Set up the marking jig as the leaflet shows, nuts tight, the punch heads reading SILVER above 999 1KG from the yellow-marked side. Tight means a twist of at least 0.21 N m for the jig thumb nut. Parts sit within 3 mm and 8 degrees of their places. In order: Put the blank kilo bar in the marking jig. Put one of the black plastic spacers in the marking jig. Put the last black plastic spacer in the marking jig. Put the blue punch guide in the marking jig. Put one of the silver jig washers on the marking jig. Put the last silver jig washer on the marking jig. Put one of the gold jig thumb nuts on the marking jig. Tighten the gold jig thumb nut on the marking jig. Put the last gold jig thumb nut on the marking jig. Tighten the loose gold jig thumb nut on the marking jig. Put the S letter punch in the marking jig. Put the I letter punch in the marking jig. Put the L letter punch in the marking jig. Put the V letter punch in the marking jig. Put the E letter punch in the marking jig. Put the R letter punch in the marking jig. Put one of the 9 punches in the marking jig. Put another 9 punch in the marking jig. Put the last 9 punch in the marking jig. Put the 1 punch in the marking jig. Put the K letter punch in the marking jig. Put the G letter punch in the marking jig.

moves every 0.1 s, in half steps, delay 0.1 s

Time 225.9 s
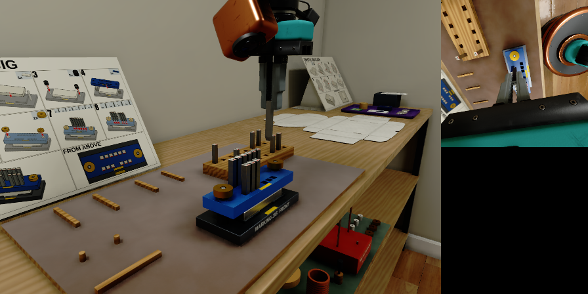C516 R520520374500600501578500437009

R489568468
R492558485
R497536491
hold
hold
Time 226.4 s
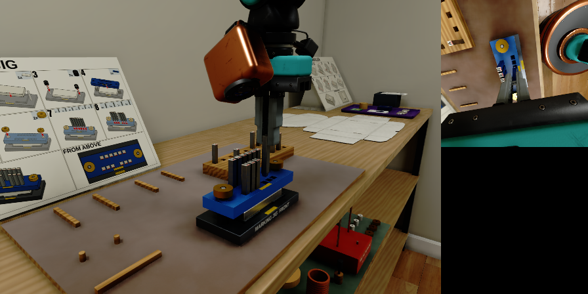C516 R518532366500600500578500437009

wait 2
R500500498
R500504498500502500500
R500510498
R500512498
R500514498
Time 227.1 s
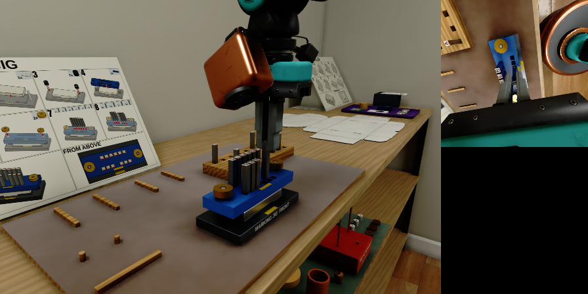C516 R518534366500600500577500436009

R500512498
R502514498
R502514498
R502514498
R500512498
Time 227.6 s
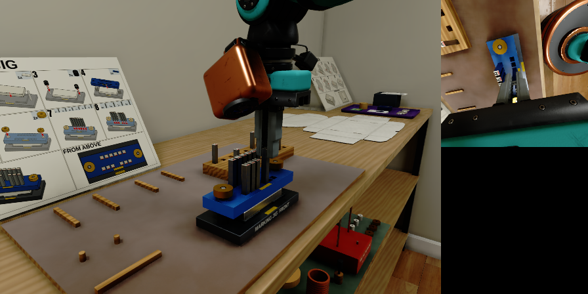C516 R518537366500600500577500436009

R500512498
R500510498
hold
hold
hold
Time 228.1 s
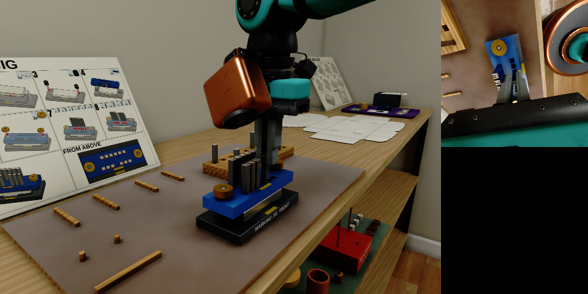C516 R518540366500600500577500436009

R502498498500500500510
hold
hold
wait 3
R500478498
R502456502
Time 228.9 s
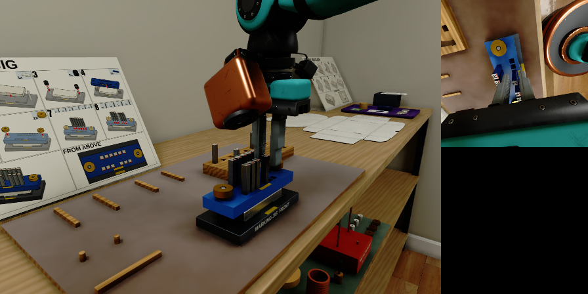C516 R518540366500600500577500436019

R502438525
R505434554
R509452593
R512472622
R514490638
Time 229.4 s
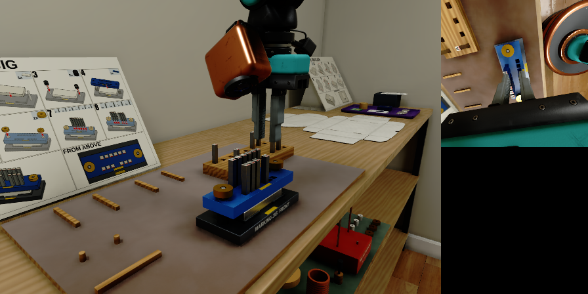C516 R518530372500600500577500436019

R514496646
R514498646502498500500
R514498648
R514498646
R514498648
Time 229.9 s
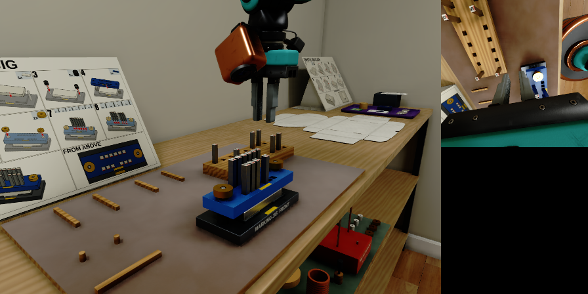C516 R520529400500600499578500437019

R514498648
R514498646
R514502646
R513508642
R510534621
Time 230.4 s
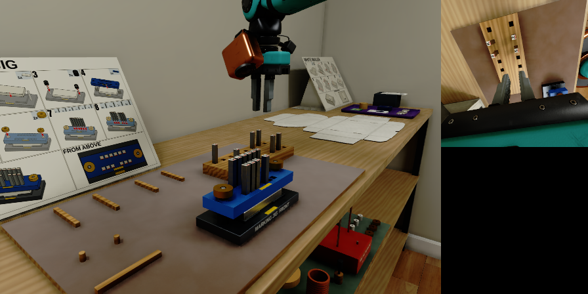C516 R523529430500600499578500437019

R507562592
R505582554
R502586525
R501572506502498500500
R500556500
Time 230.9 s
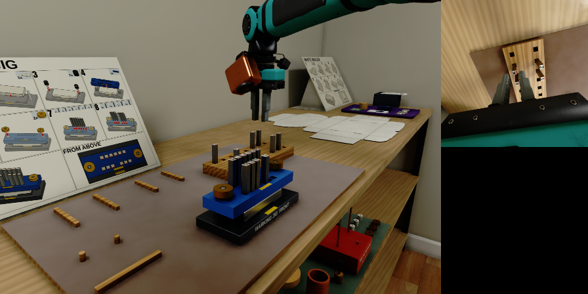C516 R525540448500600500578500437019

R500534498
hold
hold
hold
hold
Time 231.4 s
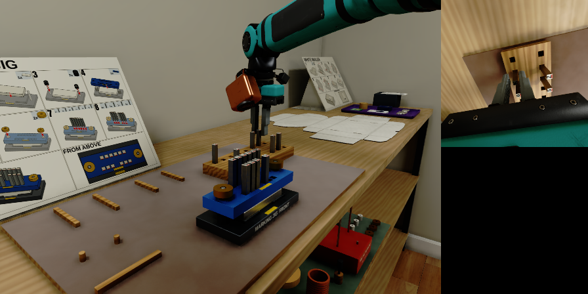C516 R525548448500600500578500438019

hold
R501496496
hold
hold
R500496498500500500481
hold
R500496498
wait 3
R501476496
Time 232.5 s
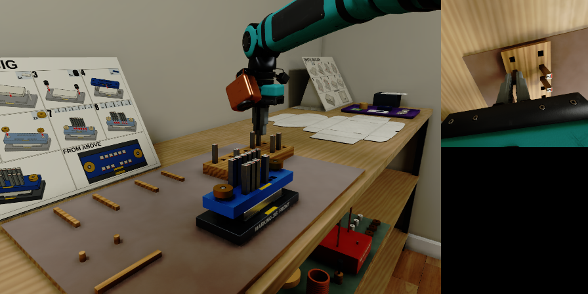C516 R525548448500600500578500438009

R501454496
R501420496
R499398496
R500378490
R500372478
